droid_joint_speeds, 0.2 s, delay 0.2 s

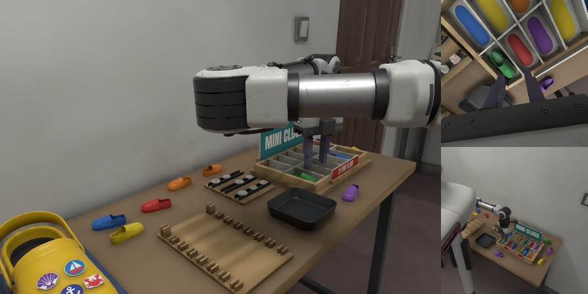R joints -20 88 90 130 -88 -91 -64, 504 -260 79, 0 0 -100, -71 -70 0, 34. Torso joints 628. Base. Camera 403 514 385, 40 -85 -33, -91 -41 -3

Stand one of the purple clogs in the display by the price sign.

[0.20, -0.09, 0.11, 0.24, 0.13, -0.02, 0.98, 0.69, 0.039, 0.000, 0.000, 0.00]
